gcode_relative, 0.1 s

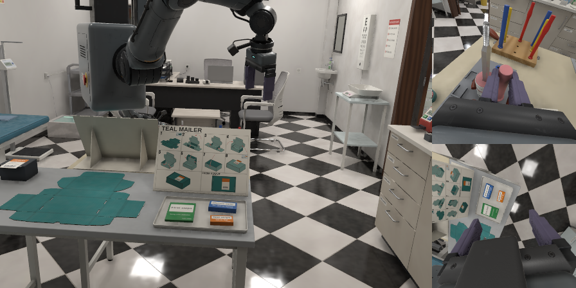R 374 -359 516, 12 19 -97, 2 -98 -19, 94. L 468 571 119, 89 -22 -40, -24 -97 0, 22. Base. Camera -249 -1339 681, 43 86 -28, 90 -43 4

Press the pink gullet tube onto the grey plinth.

T2 G91 G1 X0.8 Y0.1 Z-4.2 A0.0 B0.0 C0.0 S0.0
